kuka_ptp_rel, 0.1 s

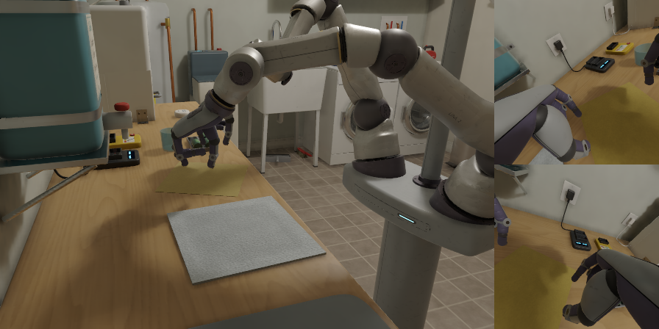R joints -8 18 123 -84 36 115, 541 -253 74, 8 16 -98, 78 -62 -4, 23, tips 16 20 137, 25 81 138, 5 36 99, -11 30 88. L joints -31 57 55 -12 43 7, 646 -94 80, -11 -13 -98, -87 49 3, 23, tips 16 -20 137, 25 -82 138, 6 -37 99, -11 -31 88. Camera 904 692 398, -41 -84 -37, -90 44 0

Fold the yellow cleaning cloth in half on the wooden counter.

R: PTP_REL {A1 0.43, A2 0.56, A3 0.21, A4 -1.52, A5 -0.25, A6 1.40}
R: GRIP(22.6)
L: PTP_REL {A1 0.08, A2 0.39, A3 0.28, A4 -0.12, A5 -0.70, A6 0.11}
L: GRIP(22.4)
